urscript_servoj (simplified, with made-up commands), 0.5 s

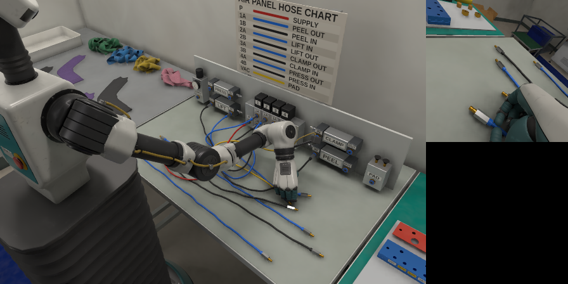R joints 41 16 42 -18 -107 146, 449 -492 -6, 8 -19 -98, -92 -40 1, 0, tips 17 33 104, 20 49 105, 7 44 72, -10 40 64, -21 39 58. Torso joints 359. Base. Camera -277 -758 854, 60 49 -63, 58 -81 -7
servoj([0.7084, 0.2859, 0.7348, -0.3159, -1.8591, 2.5426])
rq_move(255)
set_thumb([0.017, 0.033, 0.104])
set_index([0.020, 0.049, 0.105])
set_middle([0.007, 0.044, 0.072])
set_ring([-0.010, 0.040, 0.064])
set_little([-0.021, 0.039, 0.058])
set_torso([0.359])
set_base([0.000, 0.000, 0.0000])

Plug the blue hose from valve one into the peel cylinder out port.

servoj([0.6893, 0.2946, 0.8262, -0.3133, -1.9251, 2.5170])
set_thumb([0.021, 0.058, 0.091])
set_index([0.025, 0.028, 0.089])
set_middle([0.007, 0.044, 0.067])
set_ring([-0.010, 0.040, 0.059])
set_little([-0.020, 0.040, 0.054])
set_base([0.000, 0.000, 0.0005])
